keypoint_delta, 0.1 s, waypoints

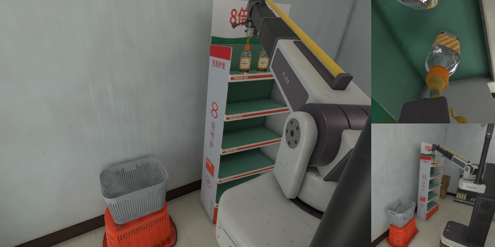R 353 60 1181, 1 98 22, 19 21 -96, 0. Camera 1362, 1 43 90, 100 -1 0

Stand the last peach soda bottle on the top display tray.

R501499499498500502498500502
